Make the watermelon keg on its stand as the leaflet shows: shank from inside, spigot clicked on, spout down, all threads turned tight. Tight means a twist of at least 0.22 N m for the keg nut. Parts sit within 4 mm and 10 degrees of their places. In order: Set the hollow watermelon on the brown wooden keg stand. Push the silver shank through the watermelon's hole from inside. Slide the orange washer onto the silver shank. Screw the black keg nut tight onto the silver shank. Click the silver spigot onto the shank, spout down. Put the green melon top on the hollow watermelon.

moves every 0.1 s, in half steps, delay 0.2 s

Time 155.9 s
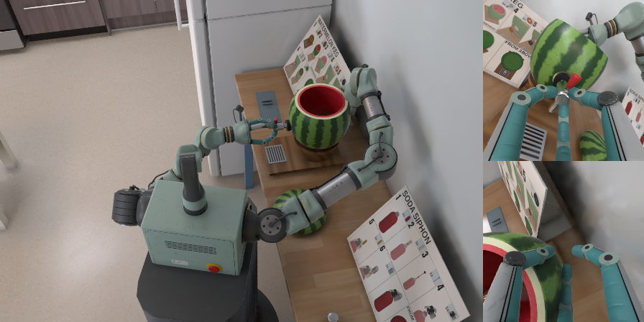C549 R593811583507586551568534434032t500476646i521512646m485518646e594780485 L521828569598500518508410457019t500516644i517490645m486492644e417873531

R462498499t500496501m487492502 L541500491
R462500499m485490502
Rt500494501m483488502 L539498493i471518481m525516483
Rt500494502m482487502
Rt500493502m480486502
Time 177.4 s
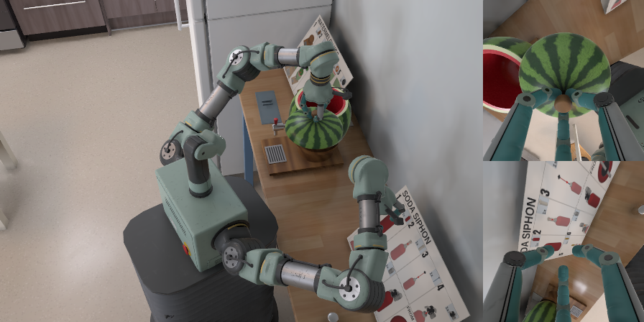C549 R591793445534594506406534504034t500474647i521512646m478512646e560766378 L554782544500600500515500401008t500512644i510494644m490494644e494752567

L535498634e526512475
L532506624e541522470
L522508597e546524467
L513504567e542526466
L505500534e532520473
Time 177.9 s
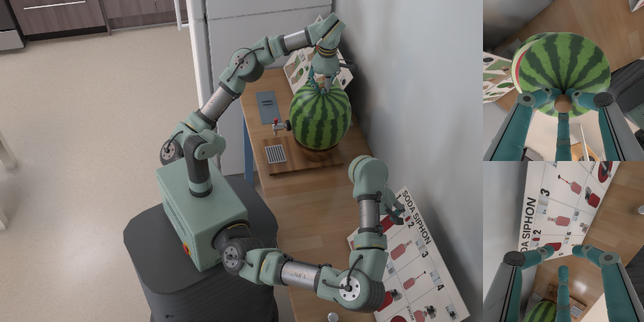C549 R592793445534594506406534504034t500474647i521512646m478512646e560766378 L562782572500600499515500401008t500512644i510494644m490494644e499753563

Le522514482
hold
hold
hold
hold
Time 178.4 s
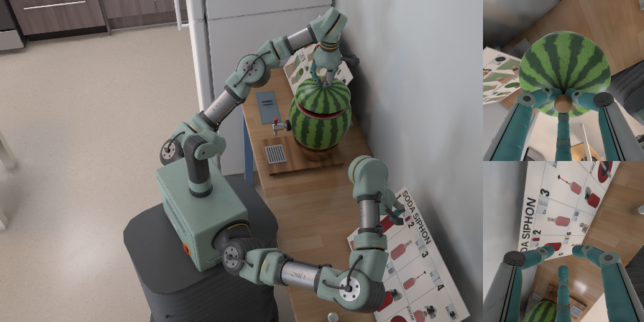C549 R591793445534594506406534504034t500474647i521512646m478512646e560766378 L564782577500600500514500401008t500512644i510494644m490494644e502755561

L493496498
L493500498
L492504497
L490514498
L489522497
L490526498e482512533
L492524497499500499500e488512528
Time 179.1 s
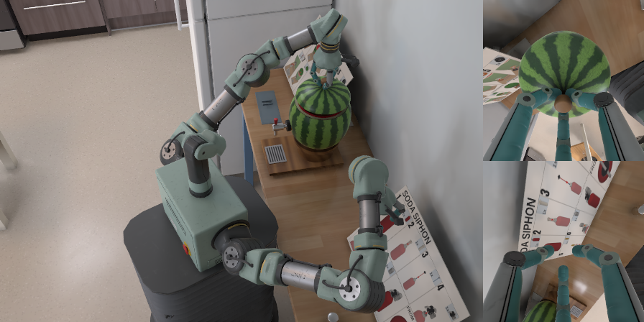C549 R591793445534594506406534504034t500474647i521512646m478512646e560766378 L564784576500600500514500401008t500512644i510494644m490494644e500756564

L493518498e494510517
L493510498e500510508
L494504497e504508502
L494500500e506506497
Le507504496
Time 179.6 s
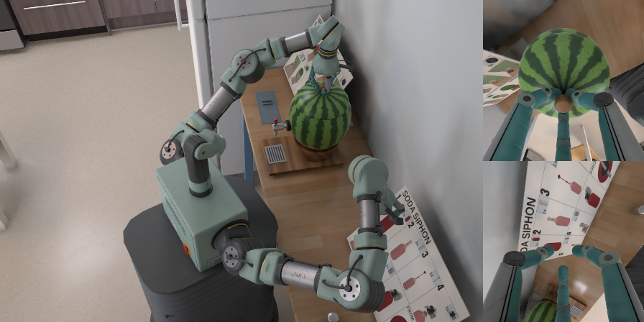C549 R591793445534594506406534504034t500474647i521512646m478512646e560766378 L563789576500600500514500401008t500512644i510494644m490494644e498757569

hold
hold
L494502500t500489494i486508492m515508491
Lt500501500i499500500m501500500
Lt500502500i501499500m499499500
L497502500t500502500i502499500m498499500
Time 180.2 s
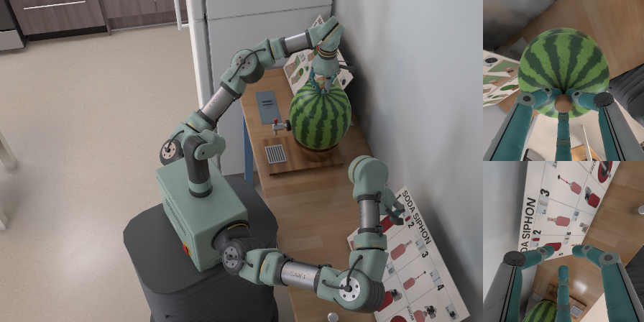C549 R591793445534594506406534504034t500474647i521512646m478512646e560766378 L563790576500600500514500401009t500513644i511494644m490494644e497757570

Lt500503500i502498500m497498500
Lt500509501i508495501m491495501
Lt500516501i514491501m485491501
Lt500517502i516491502m483490502
Lt500513501i514492502m485492502
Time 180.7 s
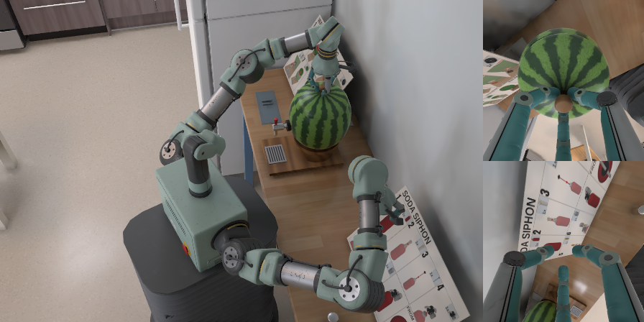C549 R591793445534594506406534504034t500474647i521512646m478512646e560766378 L563790576500600500514500401017t500518645i514492644m486492644e498757570

Lt500502500i510494501m490494501
Lt500497500i507496501m493497501
Li504498501m497498501
Li502500501m500500501
Lt500497500i500501500m501500500
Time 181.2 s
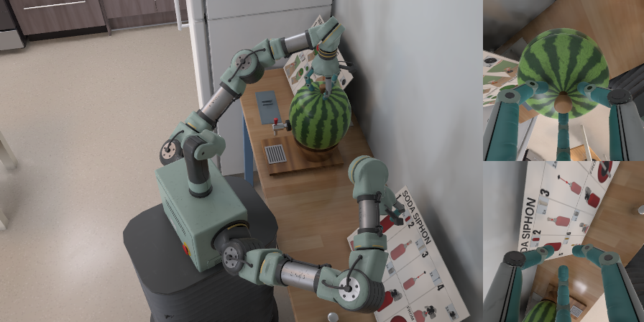C549 R591793445534594506406534504034t500474647i521512646m478512646e560766378 L563790576500600500514500401054t500532646i531481646m468481646e498757570

Lt500487495i483510494m517510494
Lt500477490i470517486m529517486
Lt500477489i468518484m531518484
Lt500512505i509495505m491495505
L494482500t500520508i517490509m484491509
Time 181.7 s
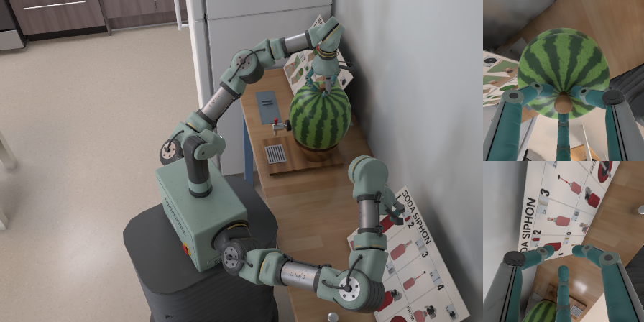C549 R591793445534594506406534504034t500474647i521512646m478512646e560766378 L563790576500600500514500401014t500514640i513493639m487492639e498758570

L494458500500500500500t500522507i520488508m482489508
L490436495t500510502i508496502m493496502
L479422489t500500499i501500500m500499500
L462424478t500496499i497502499m502501499
L442438470t500496499
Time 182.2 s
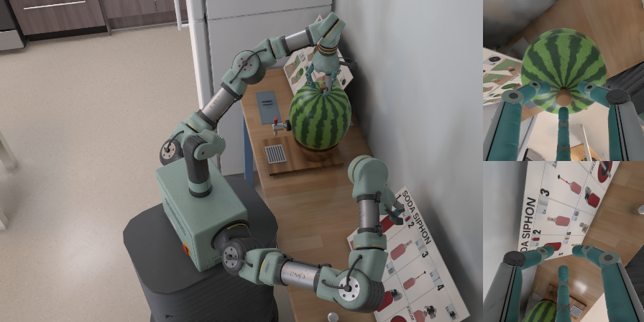C549 R591793445534594506406534504034t500474647i521512646m478512646e560766378 L563783576500600500514500401051t500535648i529484647m472484647e500753562

L429456465
L436470470e433464530
L454480477
L476490487
hold
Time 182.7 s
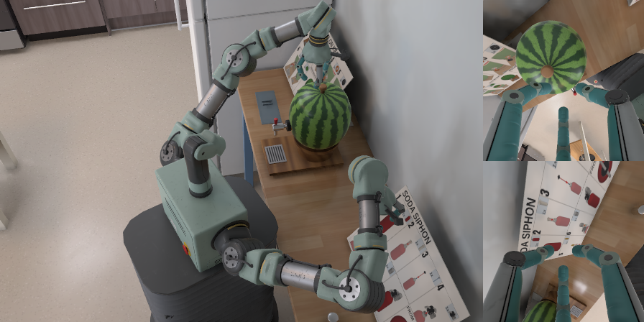C549 R591793445534594506406534504034t500474647i521512646m478512646e560766378 L551772570500600500514500401045t500530646i526485646m474485647e488744565

hold
hold
hold
L493498501
L494498500
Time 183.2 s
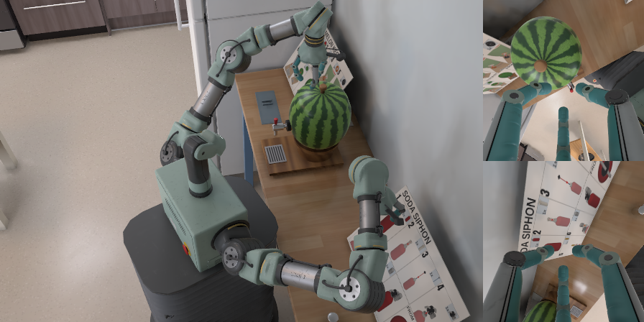C549 R591793445534594506406534504034t500474647i521512646m478512646e560766378 L550771569500600500514500401045t500530646i526485646m474485647e487744565

hold
hold
hold
hold
hold
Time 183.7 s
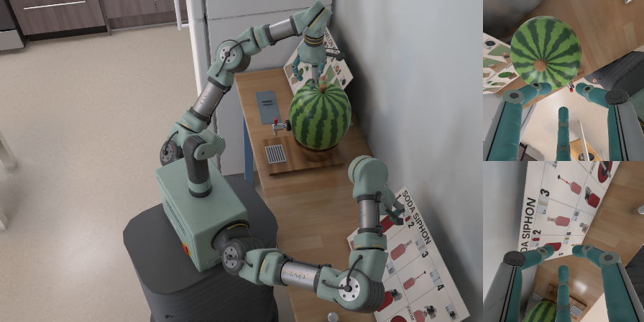C549 R591793445534594506406534504034t500474647i521512646m478512646e560766378 L550771569500600500514500401045t500530646i526485646m474485647e487744565

hold
hold
hold
hold
hold
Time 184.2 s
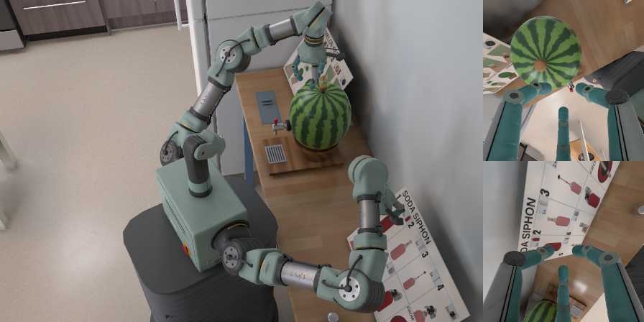C549 R591793445534594506406534504034t500474647i521512646m478512646e560766378 L550771569500600500514500401045t500530646i526485646m474485647e487744565

done
